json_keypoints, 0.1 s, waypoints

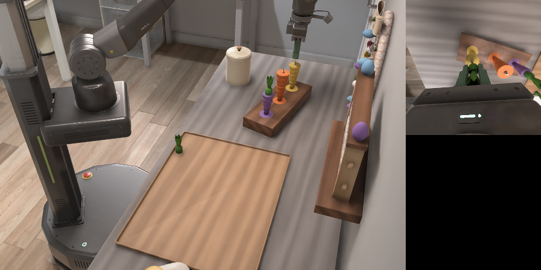R 784 -42 196, -1 0 -100, -42 -91 1, 22. Base. Camera 229 -1293 934, 13 76 -64, 98 -18 -1
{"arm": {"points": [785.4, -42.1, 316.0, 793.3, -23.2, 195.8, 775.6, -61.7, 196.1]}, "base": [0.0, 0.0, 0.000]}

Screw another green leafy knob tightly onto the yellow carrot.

{"arm": {"points": [788.2, -39.4, 309.3, 791.9, -30.8, 189.2, 783.6, -49.0, 189.3]}, "base": [-0.3, 0.4, 0.000]}
